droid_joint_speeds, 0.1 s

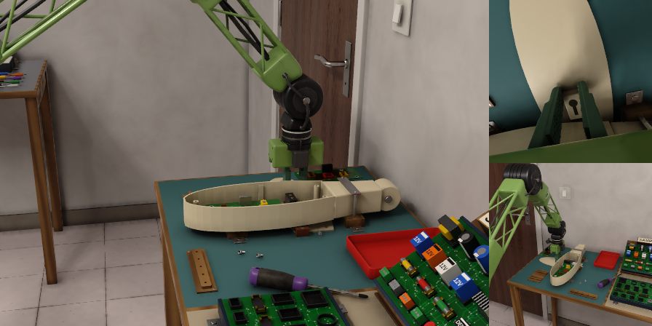R joints -4 51 89 0 40 93, 952 63 805, 0 0 -100, 100 1 0, 23. Torso joints 594. Base. Camera 583 -1248 1414, 18 92 -36, 98 -19 0

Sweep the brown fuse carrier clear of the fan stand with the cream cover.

[0.06, 0.00, 0.00, 0.00, 0.00, -0.06, 1.00, 0.000, 0.000, 0.000, 0.00]
